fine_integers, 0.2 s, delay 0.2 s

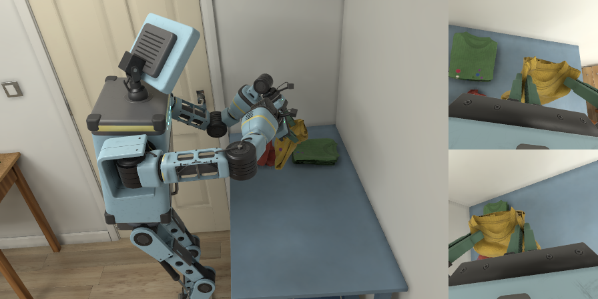R 574 44 291, 59 14 -79, -3 -98 -20, 6. L 590 167 289, 51 -34 -79, -30 -93 20, 8. Base. Camera 309 -1213 1157, -1 82 -57, 99 -6 -11
57371,4397,29141,-28152,1323,-9178,614,59015,16663,28941,27068,-3375,8383,788,0,0,0

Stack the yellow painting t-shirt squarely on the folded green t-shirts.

57387,4388,29131,-28153,1319,-9176,677,59033,16655,28928,27067,-3385,8380,688,3856,6547,145
